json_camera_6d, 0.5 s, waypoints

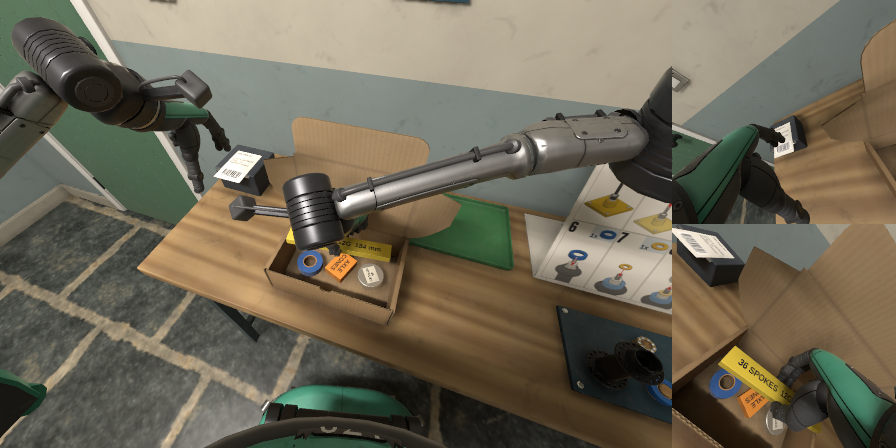R 6 33 470, 10 64 76, 22 -76 61, 24, tips 15 28 124, 24 67 125, 7 67 125, -10 43 56, -22 42 51. L -225 -109 455, 1 62 79, -8 79 -61, 96, tips 15 11 123, 23 -103 125, 6 -105 125, -10 -40 67, -22 -39 60. Base. Head 5 45. Camera 508, -1 -62 -79
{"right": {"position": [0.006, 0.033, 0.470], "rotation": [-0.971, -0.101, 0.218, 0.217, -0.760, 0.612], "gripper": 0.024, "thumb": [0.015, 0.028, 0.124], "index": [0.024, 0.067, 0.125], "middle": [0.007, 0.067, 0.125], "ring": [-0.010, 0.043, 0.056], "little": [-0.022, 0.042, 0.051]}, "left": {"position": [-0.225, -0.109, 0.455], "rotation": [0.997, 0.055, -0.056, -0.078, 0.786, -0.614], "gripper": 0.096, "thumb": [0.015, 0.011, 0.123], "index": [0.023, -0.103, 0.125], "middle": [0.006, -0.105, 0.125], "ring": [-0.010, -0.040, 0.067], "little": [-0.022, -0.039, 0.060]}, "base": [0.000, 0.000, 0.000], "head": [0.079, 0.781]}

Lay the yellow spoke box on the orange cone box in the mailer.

{"right": {"position": [0.009, 0.074, 0.525], "rotation": [-0.969, -0.110, 0.223, 0.226, -0.763, 0.606], "gripper": 0.010, "thumb": [0.017, 0.047, 0.118], "index": [0.023, 0.057, 0.122], "middle": [0.006, 0.057, 0.122], "ring": [-0.011, 0.042, 0.056], "little": [-0.022, 0.042, 0.051]}, "left": {"position": [-0.224, -0.109, 0.455], "rotation": [0.997, 0.055, -0.056, -0.078, 0.786, -0.613], "gripper": 0.052, "thumb": [0.015, -0.013, 0.124], "index": [0.024, -0.076, 0.125], "middle": [0.006, -0.080, 0.125], "ring": [-0.010, -0.040, 0.067], "little": [-0.021, -0.039, 0.060]}, "base": [0.000, 0.000, 0.000], "head": [0.079, 0.780]}
